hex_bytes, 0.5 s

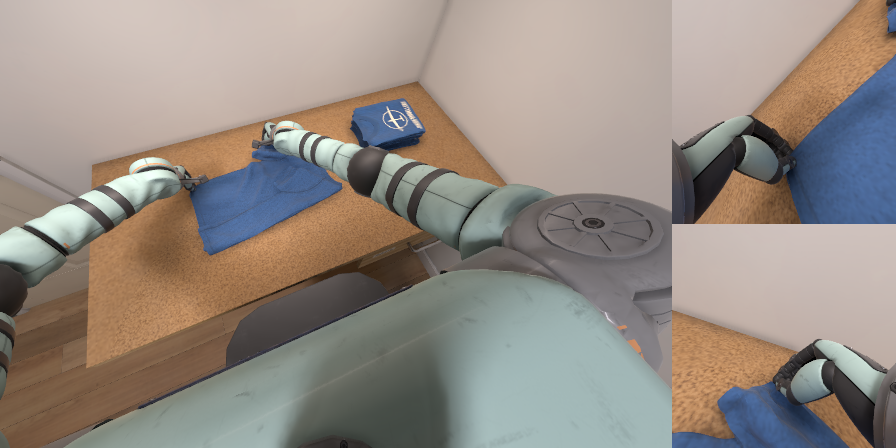R -221 578 562, -49 87 9, -15 -19 97, 0, tips 12 42 100, 16 44 104, 4 43 102. L -415 583 382, -1 100 1, 51 2 -86, 0, tips 14 -37 101, 17 -48 104, 4 -44 102. Base. Camera 1395, 3 91 42, 100 -3 0

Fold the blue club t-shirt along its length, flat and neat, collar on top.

8018067FF800800800FFF8008008008017F37F77FB7F08028017EE7FF800800800FFF8007DC7F17FA8247F07F781C7F0800800800
